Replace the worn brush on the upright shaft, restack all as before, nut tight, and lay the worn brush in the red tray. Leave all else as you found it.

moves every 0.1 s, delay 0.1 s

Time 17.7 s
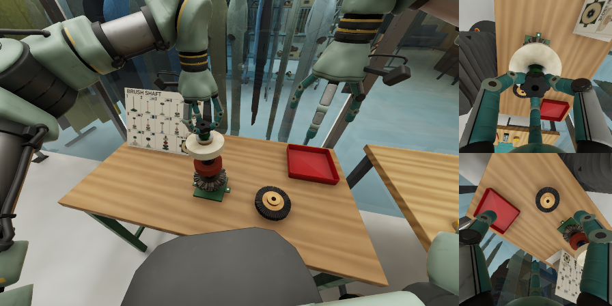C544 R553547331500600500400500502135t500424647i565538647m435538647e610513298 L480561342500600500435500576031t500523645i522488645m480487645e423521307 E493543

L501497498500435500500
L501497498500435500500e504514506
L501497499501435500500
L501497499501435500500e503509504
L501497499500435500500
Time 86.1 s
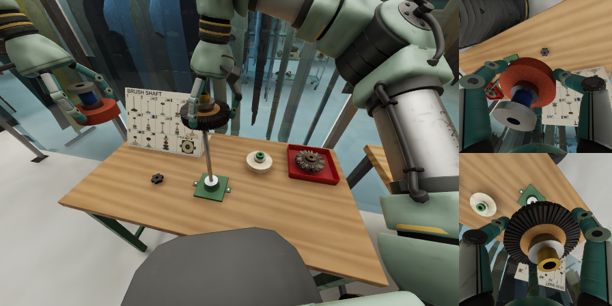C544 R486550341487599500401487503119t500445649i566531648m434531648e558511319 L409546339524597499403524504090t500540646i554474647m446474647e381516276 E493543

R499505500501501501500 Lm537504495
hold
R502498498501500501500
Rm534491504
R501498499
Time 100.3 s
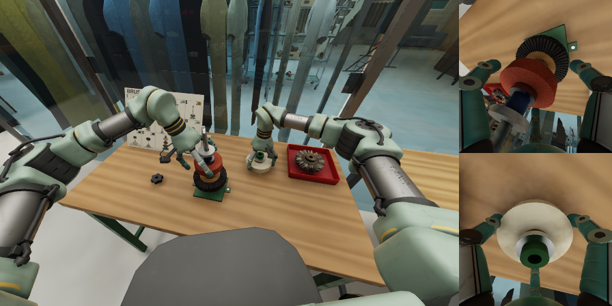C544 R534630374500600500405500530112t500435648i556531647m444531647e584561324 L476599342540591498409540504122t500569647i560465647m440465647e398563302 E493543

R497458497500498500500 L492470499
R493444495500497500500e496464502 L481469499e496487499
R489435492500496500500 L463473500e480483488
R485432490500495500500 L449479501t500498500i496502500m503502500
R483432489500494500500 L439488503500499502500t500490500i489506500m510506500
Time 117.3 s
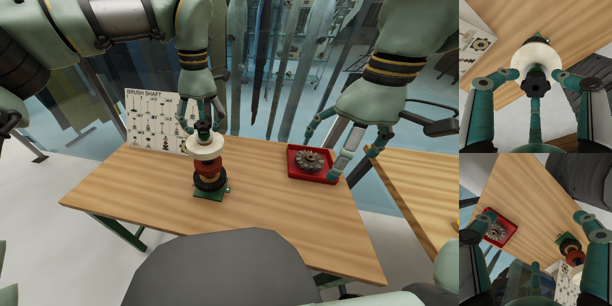C544 R558556310500600500400500504134t500425646i565537647m435537647e621521290 L480560342499600500597501476060t500538646i533481647m468481647e423509301 E493543

L499499499501430500500e500508504
L499499499501430500500
L499499498501430500500
L499498498500431500500
L499498498500431500500
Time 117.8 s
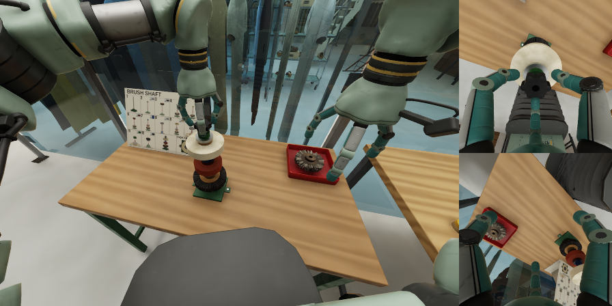C544 R558556310500600500400500504134t500425646i565537647m435537647e621521290 L480560342499600500562500578060t500538646i533481647m468481647e423511302 E493543

L499498499500431500500
L499499499501430500500e500511506
L500499499501430500500
L499499498501430500500
L499499499500431500500
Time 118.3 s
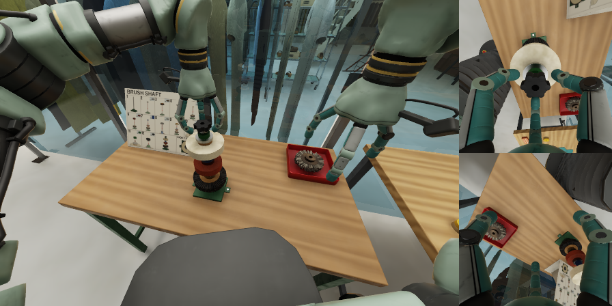C544 R558556310500600500400500504134t500425646i565537647m435537647e621521290 L480560342499600500474500597060t500538646i533481647m468481647e422514304 E493543

L499499498500431500500
L499499499500431500500
L499498498501430500500
L499498499501430500500
L500498498501431500500
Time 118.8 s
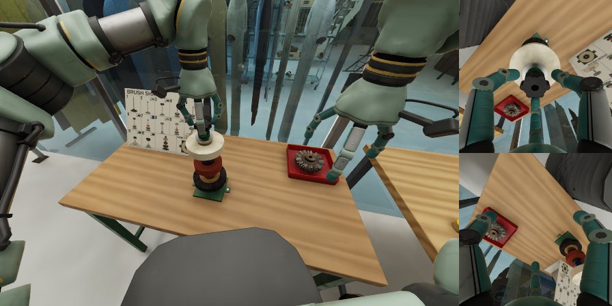C544 R558557310500600500400500504134t500425646i565537647m435537647e621521290 L480560342499600500401499517060t500538646i533481647m468481647e422518306 E493543

L499499498500431500500e503514506
L499499498500434500500t500496500i496502500m504503500
L499499499500451500500t500489500i489506500m511506500
L499499499500472500500t500489500m511506500
Lt500489500i489506500m511506500
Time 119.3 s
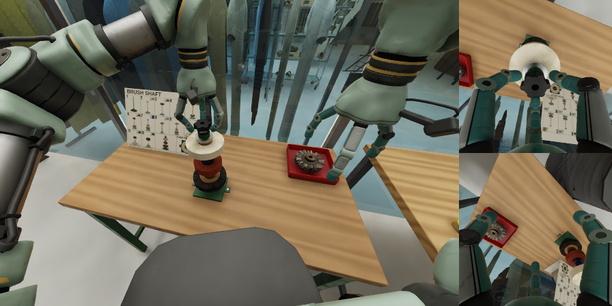C544 R558556310500600500400500504134t500425646i565537647m435537647e621521290 L480560342499600500420499440047t500531646i527484647m473484647e423522307 E493543

Lt500494500i496503499m502501499
Lt500494497i490506495m510506495
Lt500483492i477514487m524514486
Lt500473485i466520476m535520475
L499498499501503499500t500473485i465520475m534520475
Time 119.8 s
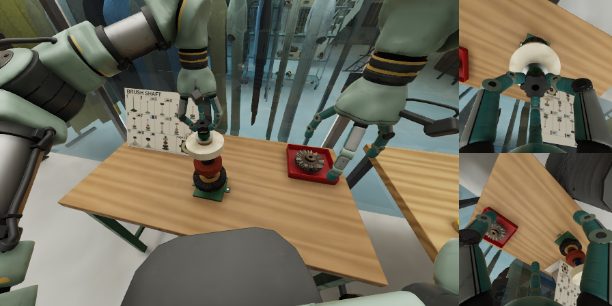C544 R558556310500600500400500504134t500425646i565537647m435537647e621521290 L480560342499600500423499436032t500524645i522488646m480488646e423523308 E493543

L499498498501522499500
L499498498500544500500m533519476
L499498499500561500500
L499497499500567500500
L499497499500568500500
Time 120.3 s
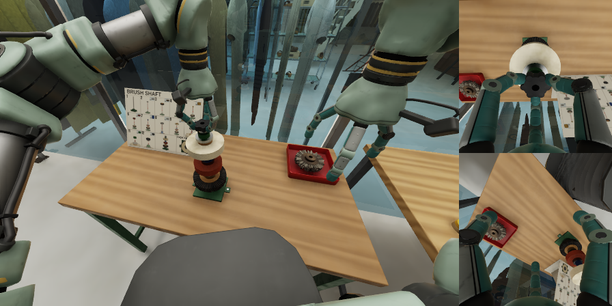C544 R558556310500600500400500504134t500425646i565537647m435537647e621521290 L480560342500600500402500482031t500524645i521487646m480488645e423521307 E493543

L499498499500568500500
L499498499500568500500
L499498499500568500500
L499498499500568500500e502494498
L499498499500568500500
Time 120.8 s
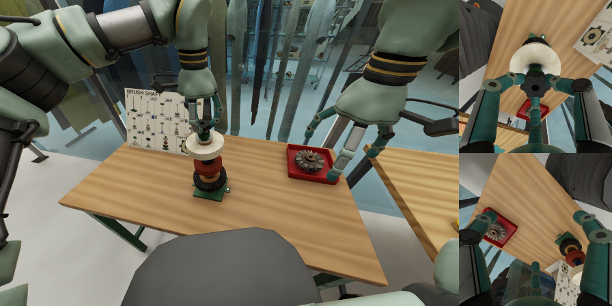C544 R558556310500600500400500504134t500425646i565537647m435537647e621521290 L480560342500600500432500574031t500523645i521487646m480488645e422516305 E493543

L499498499500568500500
L499498499500568500500
L499498499500568500500
L499497498500568500500
L499497498500568500500
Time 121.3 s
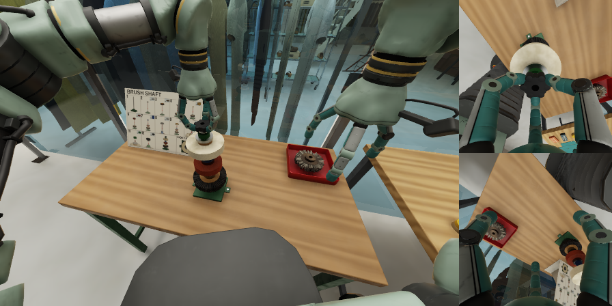C544 R558556310500600500400500504134t500425646i565537647m435537647e621521290 L480560342500600500536500593031t500523645i521487646m480488646e423512303 E493543

L499498499500568500500
L499498499500568500500
L499498499500568500500
L499498499500568500500i467522475m534518475
L499498499500568500500
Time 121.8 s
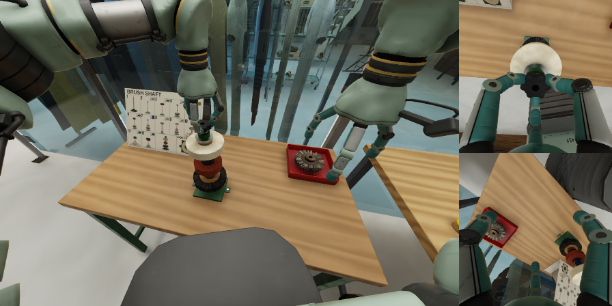C544 R558556310500600500400500504134t500425646i565537647m435537647e621521290 L480560342499600500598501519031t500523645i521487646m480488645e423509302 E493543

L499497499500568500500e501500500
L499497499500568500500
L499498499500568500500
L499498499500568500500
L499498499500568500500
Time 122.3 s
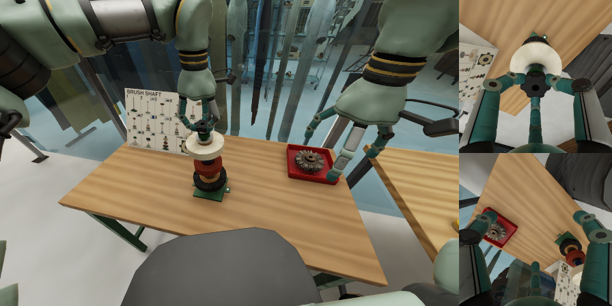C544 R558556310500600500400500504134t500425646i565537647m435537647e621521290 L480560342499600500568501427031t500524645i521487646m480488645e423508301 E493543

L499498499499564500500t500480491i473517484m527514484
L499498499500547500500t500493497i490506496m510505496
L499498499500526500500t500501500i501500500m499500500
Lt500502500i501499500m498499500
L499498498500499500500t500502500i502498500m498498500
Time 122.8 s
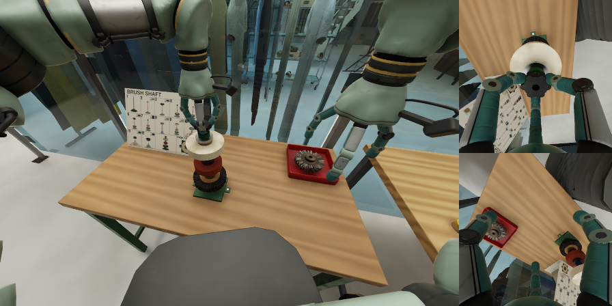C544 R558556310500600500400500504134t500425646i565537647m435537647e621521290 L480560342500600500512500401036t500526645i523487646m478488646e423507300 E493543

L499498498500486500500t500503500i503498500m498498500
L499498498500471500500t500511500i510494500m490493500
L499499498500454500500t500514501i509495500m490494500
L499499498500441500500t500511501m491495500
L499499499500434500500t500503501m496498500
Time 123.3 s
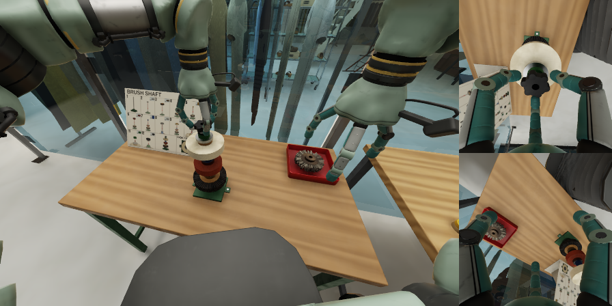C544 R558556310500600500400500504134t500425646i565537647m435537647e621521290 L480560342499600500547500412057t500538646i531482646m469482646e424507300 E493543

L499499499501431500500t500498500m499500500
L499499499501431500500
L499499498501431500500e499509504
L499499498501431499500
L499499499500430499500
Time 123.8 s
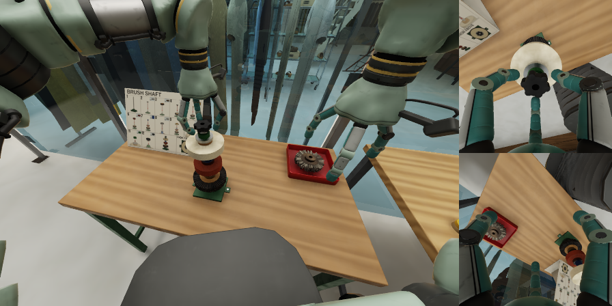C544 R558556310500600500400500504134t500425646i565537647m435537647e621521290 L480560342499600500600501494060t500538646i533481646m467481646e423508301 E493543

L499499499500430500500
L499499499500430500500
L500499498501431500500
L499499498501431500500
L499499498500431500500
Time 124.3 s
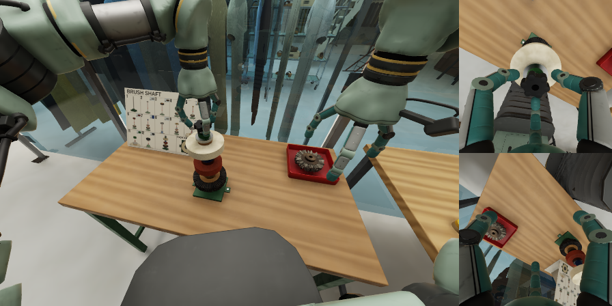C544 R558556310500600500400500504134t500425646i565537647m435537647e621521290 L480560342500600500547500588060t500538646i533481646m467481646e423512303 E493543

L499499499500430500500
L499499499500430500500e501510506
L499499499500430500500
L499499499501431500500
L499499499501431500500
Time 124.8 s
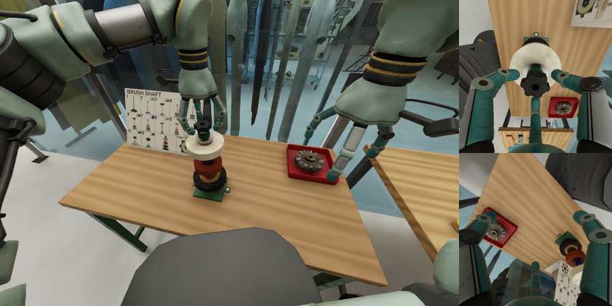C544 R558557310500600500400500504134t500425646i565537647m435537647e621521290 L480560342500600500448500585060t500538646i533481646m467481646e422515304 E493543

L499499498501431500500
L499499498500430500500
L499499498500430500500
L499499499500431500500e503514506
L500498499501431500500
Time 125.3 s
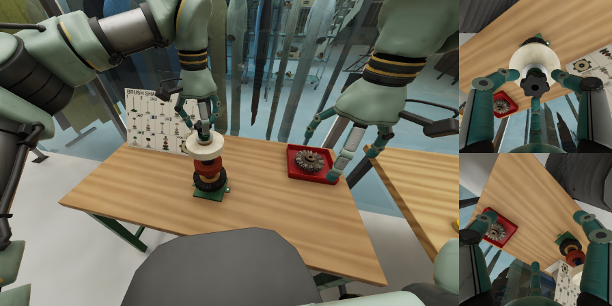C544 R558556310500600500400500504134t500425646i565537647m435537647e621521290 L480560342499600500400499499060t500538646i533481646m467481646e422519306 E493543

L499499498500434500500t500496500i497502500m503502500
L499498499500451500500t500489500i490506500m510506500
L499499498500472499500t500489500
Lt500489500i490506500m510505500
Lt500490500i490506500m510505500
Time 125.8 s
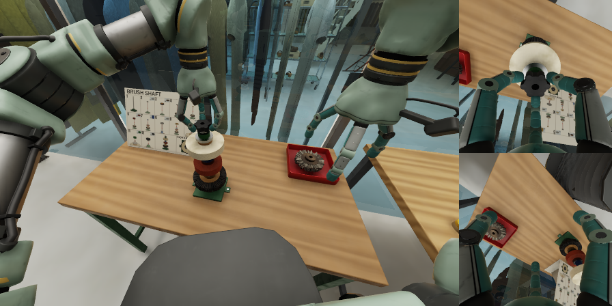C544 R558556310500600500400500504134t500425646i565537647m435537647e621521290 L480560342500600500421500439041t500528646i525485646m475486646e423522307 E493543

Lt500494498i492505497m508504497
Lt500483492i479512488m521512488
Lt500473484i468519476m532520476
L499499499500504500500t500472483i467519475m533520475
L499498499500522500500i468519476m532519476
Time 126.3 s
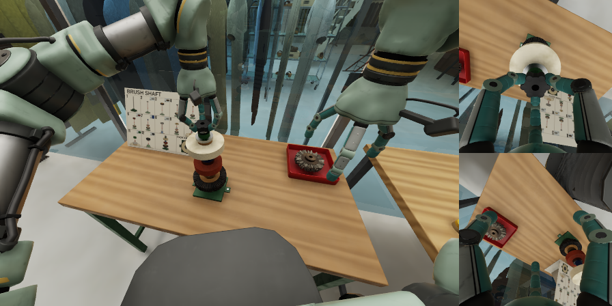C544 R558556310500600500400500504134t500425646i565537647m435537647e621521290 L480560342500600500421500438032t500524646i520488646m479488645e423522307 E493543

L499498499500544500500t500473485i469519477m532519477
L499498499500560500500
L499498499500567500500
L499498499500568500500
L499498499500568500500
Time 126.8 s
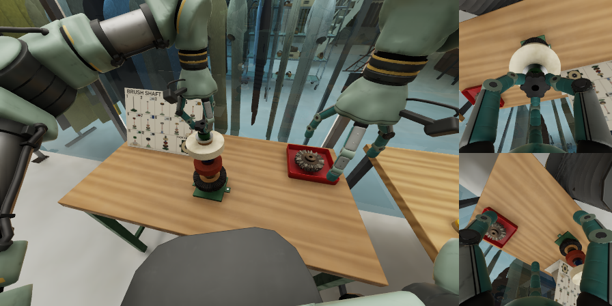C544 R558556310500600500400500504134t500425646i565537647m435537647e621521290 L480560342499600500400499504031t500524645i520488645m479488645e423519306 E493543

L499498499500568500500
L499498499500568500500
L499498499500568500500e501495498
L499498499500568500500
L499498498500568500500
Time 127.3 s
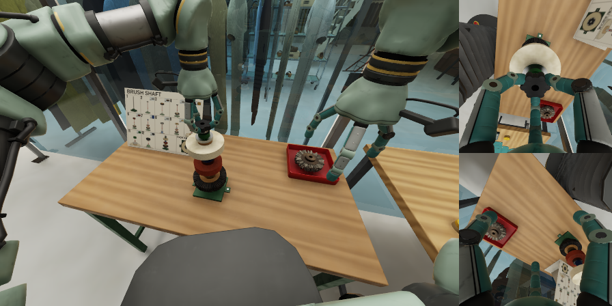C544 R558556310500600500400500504134t500425646i565537647m435537647e621521290 L480560342499600500451500587031t500524645i520488645m479488645e422515304 E493543

L499498498500568500500
L499498498500567500500
L499498498500567500500
L499498498500568500500
L499498498500568500500
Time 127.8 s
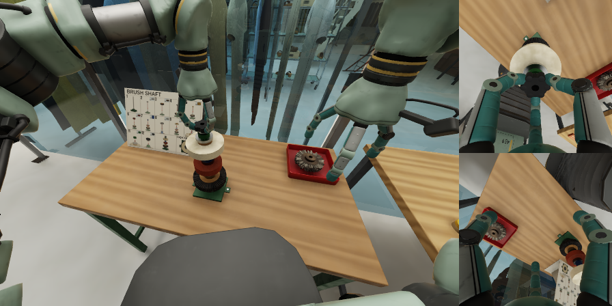C544 R558556310500600500400500504134t500425646i565537647m435537647e621521290 L480560342500600500556500583031t500524645i520488645m479488645e422511302 E493543

L499498498500568500500
L499498498500568500500
L499498498500568500500
L499498498500568500500
L498498499500568500500i469520477m531520477
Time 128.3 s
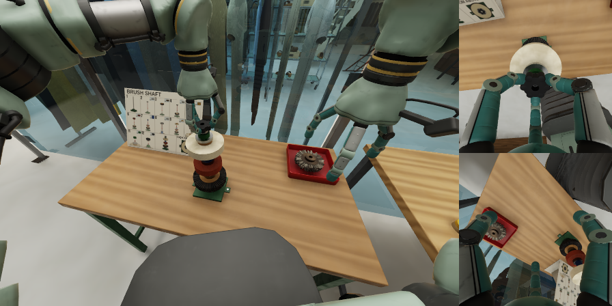C544 R558556310500600500400500504134t500425646i565537647m435537647e621521290 L480561342500600500600500497031t500524645i520488645m479488645e423509301 E493543

L498498499500568500500
L498498499500568500500
L499498499500568500500
L499498499500568500500e503500501
L499498499500564500500t500479490i476516485m525515485
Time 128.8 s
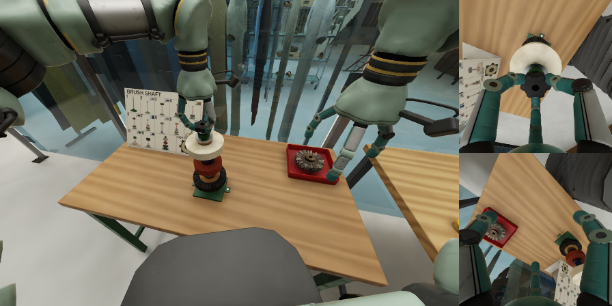C544 R558556310500600500400500504134t500425646i565537647m435537647e621521290 L480561342500600500559500419031t500524645i520488645m479489645e423508300 E493543

L498498499500547500500t500493497i491506496m509506496
L498498499500526500500t500501500i501500500m499500500
Lt500502500i501499500m498499500
L499498498500499500500t500502500i502498500m498498500
L499498498500486500500t500503500i503498500m497498500
